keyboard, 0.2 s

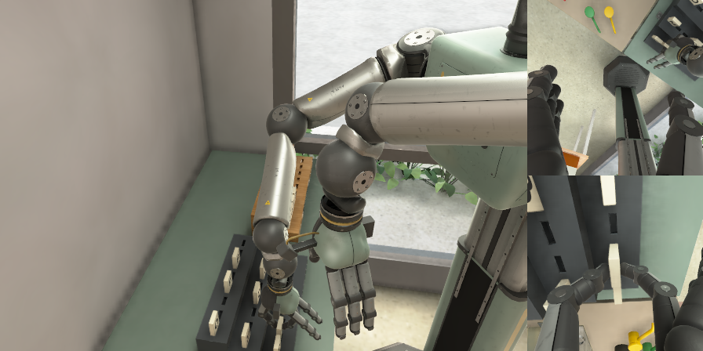R 18 939 665, 0 100 2, 98 1 -19, 6, tips 0 -13 144, 23 97 134, 0 11 146, -23 97 134. L 99 546 454, 0 100 0, -31 0 95, 126, tips 0 76 145, 23 -74 147, 0 -74 147, -23 -74 147. Base. Camera 1796, -1 58 82, 100 2 0

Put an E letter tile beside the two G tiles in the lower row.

R> r37 w1 x6 index 0 -4 3 middle 0 -1 1 ring 0 -5 3
